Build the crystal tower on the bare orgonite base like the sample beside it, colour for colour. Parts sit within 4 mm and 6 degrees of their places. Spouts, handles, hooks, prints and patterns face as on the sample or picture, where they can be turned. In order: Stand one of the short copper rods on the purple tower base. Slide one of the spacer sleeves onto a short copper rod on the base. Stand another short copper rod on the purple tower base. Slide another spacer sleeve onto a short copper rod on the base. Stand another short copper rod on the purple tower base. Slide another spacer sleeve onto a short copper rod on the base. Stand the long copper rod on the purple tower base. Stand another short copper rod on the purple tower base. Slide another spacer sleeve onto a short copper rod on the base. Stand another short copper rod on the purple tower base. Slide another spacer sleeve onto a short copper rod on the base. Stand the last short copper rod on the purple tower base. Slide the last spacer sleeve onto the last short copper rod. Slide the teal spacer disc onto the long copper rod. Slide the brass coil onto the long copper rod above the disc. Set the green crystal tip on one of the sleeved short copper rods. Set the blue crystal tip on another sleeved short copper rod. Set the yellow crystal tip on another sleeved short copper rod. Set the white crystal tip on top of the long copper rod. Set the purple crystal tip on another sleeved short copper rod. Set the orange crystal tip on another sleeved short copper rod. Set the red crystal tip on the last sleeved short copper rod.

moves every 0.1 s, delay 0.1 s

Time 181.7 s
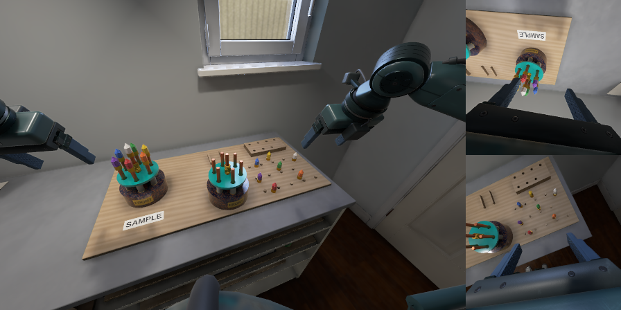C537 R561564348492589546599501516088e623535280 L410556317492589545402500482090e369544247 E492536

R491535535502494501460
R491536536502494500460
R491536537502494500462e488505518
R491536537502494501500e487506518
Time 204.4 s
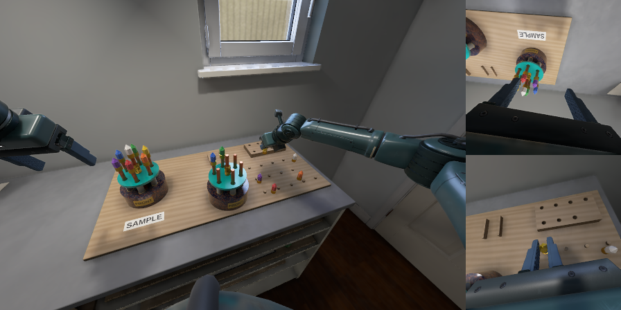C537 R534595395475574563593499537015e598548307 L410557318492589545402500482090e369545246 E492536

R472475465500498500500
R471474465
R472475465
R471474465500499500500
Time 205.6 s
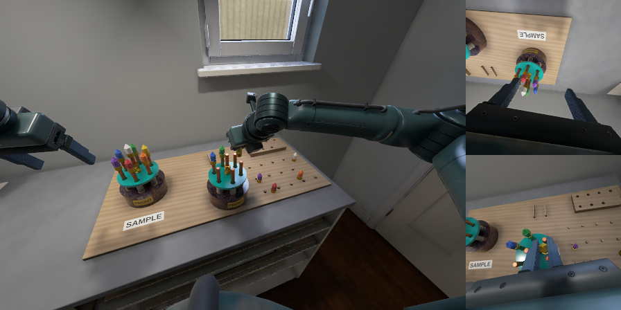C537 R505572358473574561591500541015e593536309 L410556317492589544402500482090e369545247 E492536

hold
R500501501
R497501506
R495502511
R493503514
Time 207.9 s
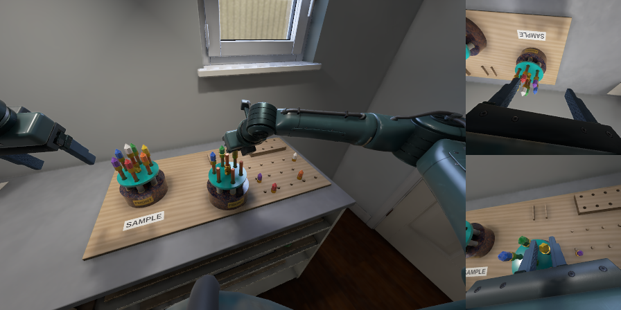C537 R502578365472574561591500541022e589539312 L410556317492589544402500482090e369545247 E492536

hold
hold
R500490500
R501480501
R508471505499503500500
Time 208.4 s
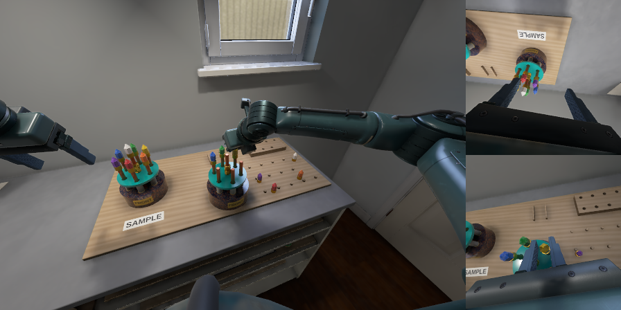C537 R502576365472574561591500541022e589539312 L410556317492589544402500482090e369545247 E492536

R517471510498507500500
R530489518498512500500
R540512524498515500509
R545524527497517500500
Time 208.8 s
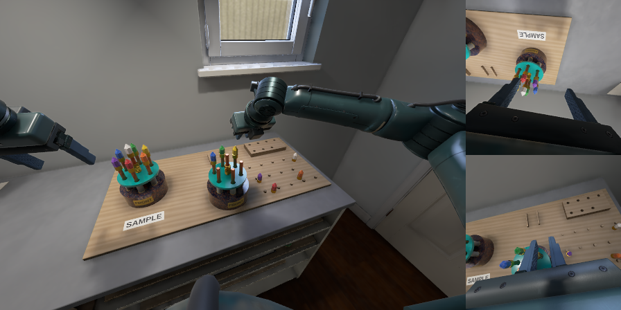C537 R511568370480576562595501530022e591534310 L411556317492589545402500482090e369545247 E492536

R546526526497518500500e511508495
R545526526497518500500e508506496
R545526525497518500500
R545526525497518500500
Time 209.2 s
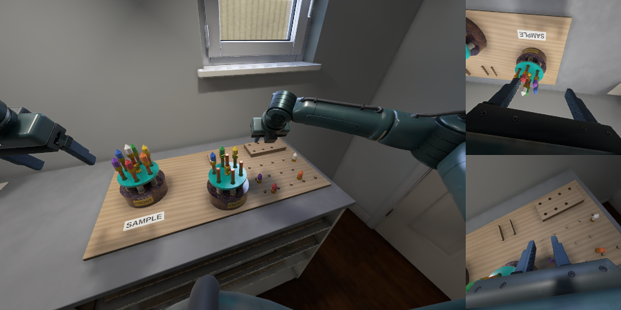C537 R533581383498579561600502501031e596539308 L410556317492589544402500482090e369545247 E492536

R545525525497518500500
R544525525497518500500
R544525525497518500500
R544525525497518500500
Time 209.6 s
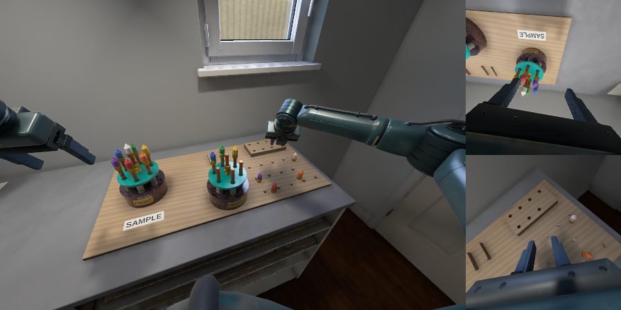C537 R549590392511581557598502478031e596542308 L410556317492589545402500482090e369544247 E492536

R544525524497518500500
R542524523498517500500
R539522522498516500500
R530517517498512500500
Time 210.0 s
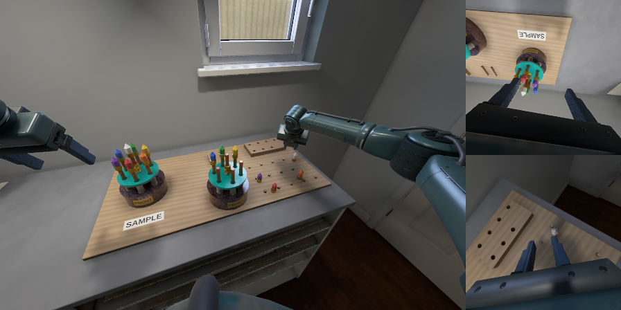C537 R568600402524584549589501454031e592547310 L410556317492589545402500482090e369544247 E492536

R520512512499508500500
R510506506
R503502502500501499500
hold
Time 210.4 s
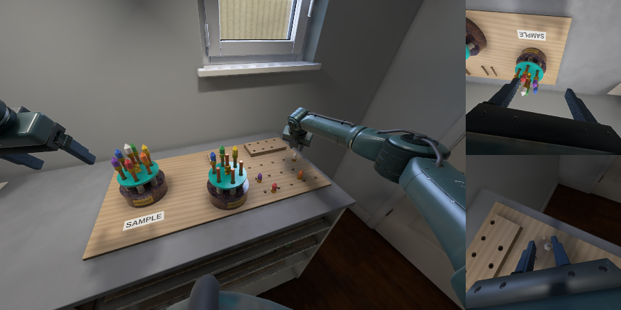C537 R576605406529585545584500445031e587550312 L410556317492589544402500482090e369544247 E492536

R499499500500500500500
R500500500
R502504499500502500500
R503510498500503500500
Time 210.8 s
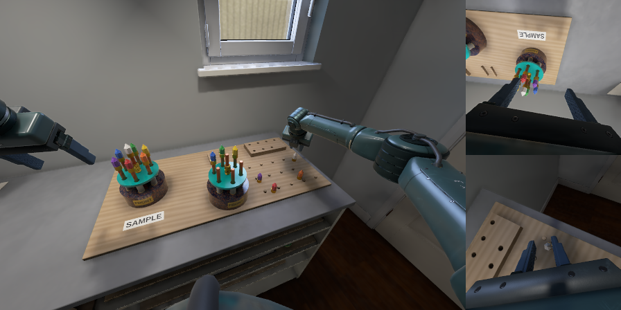C537 R575605406529585544583500445031e586550313 L410556317492589544402500482090e369544247 E492536

R502516498500503500500e497503501
R501519498
R500518499
R501515499
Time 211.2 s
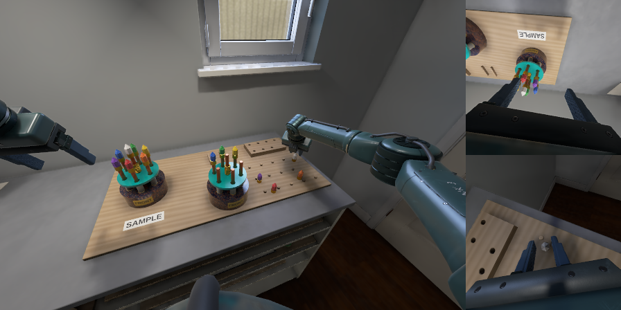C537 R576612405531585543581500442031e585552313 L410556317492589545402500482090e369545247 E492536

R500508500
hold
hold
R500500500500500500479
hold
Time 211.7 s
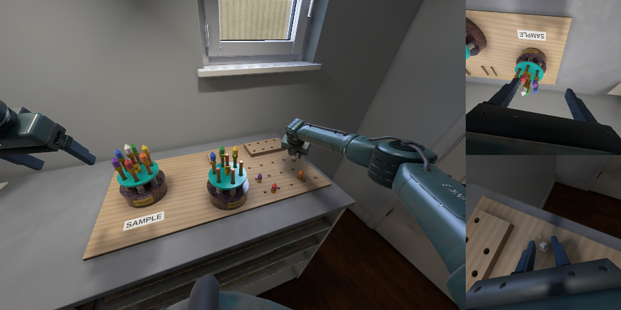C537 R576615405531585543581500442031e585554313 L410556317492589544402500482090e369545247 E492536

hold
hold
hold
hold
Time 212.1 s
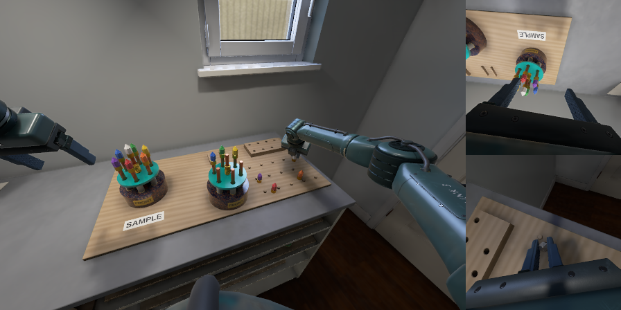C537 R576615405531585543581500442015e585554313 L410556317492589544402500482090e369545247 E492536

R500500500500500500494
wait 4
R500491500
R499480499
R494466496500498500500
R488459492500495500500
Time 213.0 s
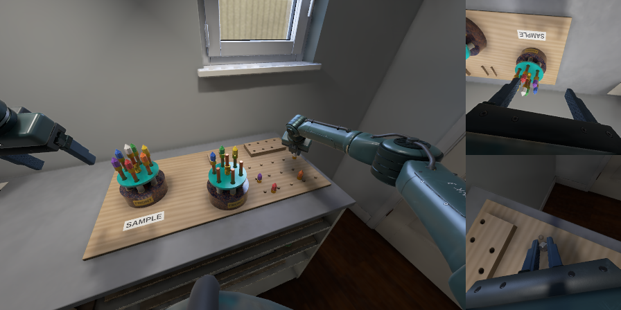C537 R576609405531585543581500442015e586552313 L410556317492589544402500482090e369545247 E492536

R477461484500491500500
R467468477499488500500
R460476472499485500500
R458480470500484500500e512488493 Le500500500
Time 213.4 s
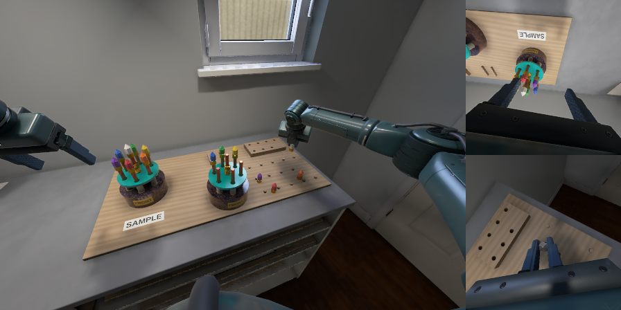C537 R565594398524585547589500454015e592545310 L410556317492589544402500482090e369545247 E492536

R456482469500483500500e510488494
R456482470499483501500
R456482470499483501500
R456483469499483500500
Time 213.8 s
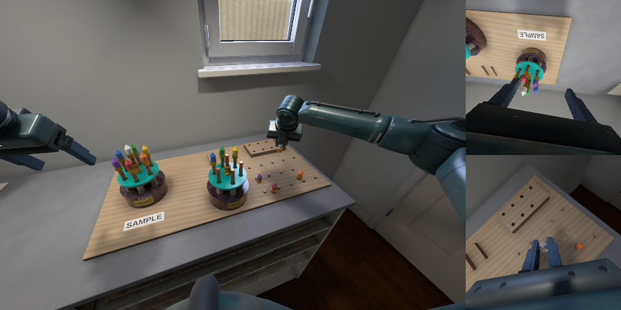C537 R547587385512585552597500477015e597541308 L410557318492589545402500483090e369545247 E492536

R456482469500483500500
R456481469500483500500
R457482469499483500500e493489503
R456482469499483500500
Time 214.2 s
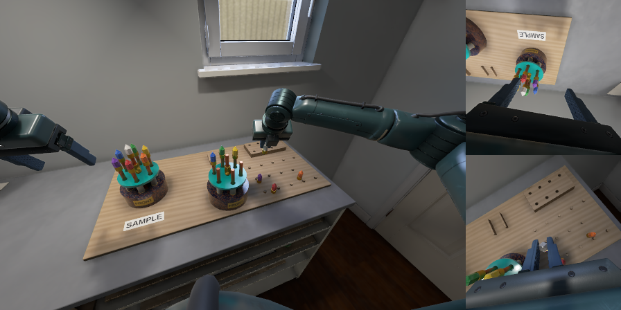C537 R528579371500585553600499502015e595538308 L410557317492589544402500482090e369545247 E492536

R456482469500483500500
R456482469500483501500
R458483470499484501500
R462484472499485500500
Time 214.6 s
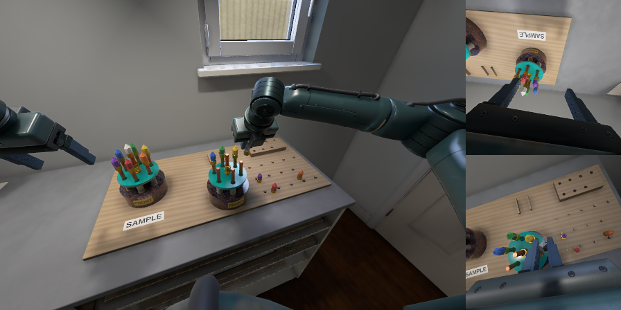C537 R510571358486585551596500526015e590534311 L410556317492589544402500482090e369544247 E492536

R469487478500488500500
R479491485500492500500
R489495492
hold
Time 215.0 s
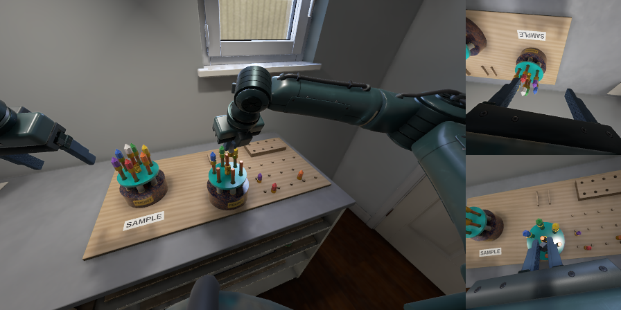C537 R498566350479585548591500541015e583531313 L410556317492589544402500482090e369544247 E492536

hold
hold
R498501505
R495503511
R494504513
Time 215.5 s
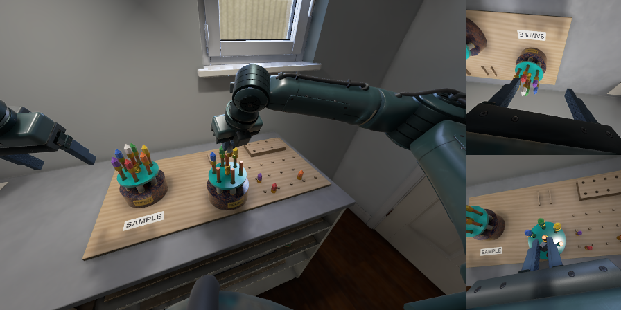C537 R497566351479585548591500541015e581531314 L410556317492589545402500482090e369544247 E492536

R495505511
R498507507e497500501
R499508503
R500508500
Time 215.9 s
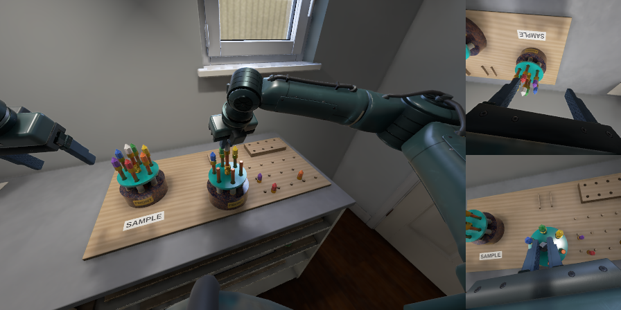C537 R496568355479585548591500541015e580532314 L410556317492589544402500482090e369544247 E492536

R500509499
R500510499
R500511499
R500509500
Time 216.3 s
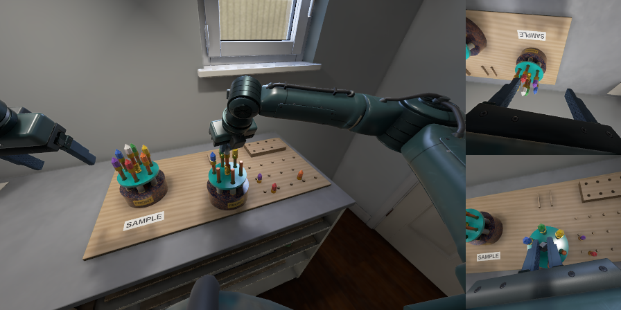C537 R496571355479585549591499541015e580533315 L410556317492589545402500482090e369545247 E492536

hold
R500505500
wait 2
R500503500
R500501500
R500500500
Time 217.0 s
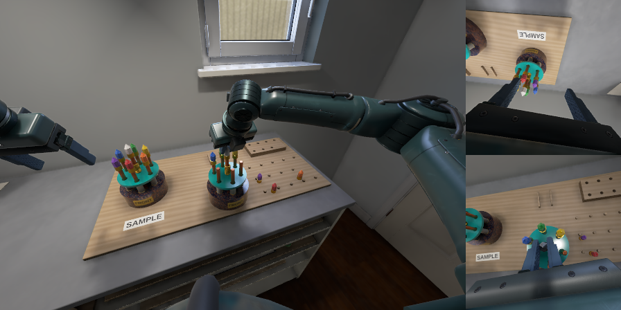C537 R495572355479585549591500541015e580534315 L410556317492589545402500482090e369545247 E492536

R500500500500500500510
R500500500500500500507
hold
hold
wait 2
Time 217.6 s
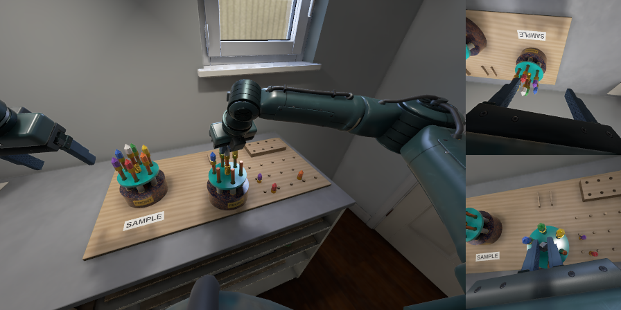C537 R496572355479585549591500541020e580533314 L410556317492589544402500482090e369544247 E492536

hold
hold
R500491500
R501481501
R506472503500499500500
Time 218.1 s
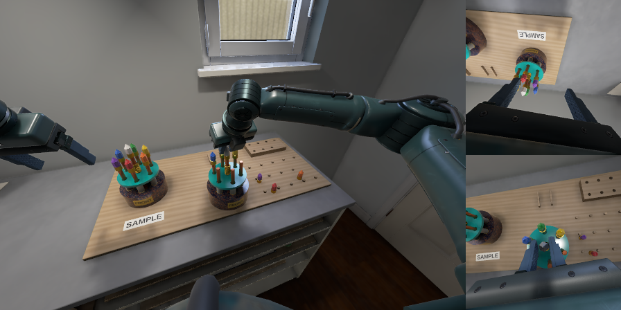C537 R496571355479585548591500541022e580533314 L410556317492589544402500482090e369544247 E492536

R513472507500498500500
R524489514500497501500
R534513519500496500509
R539528521499495500500
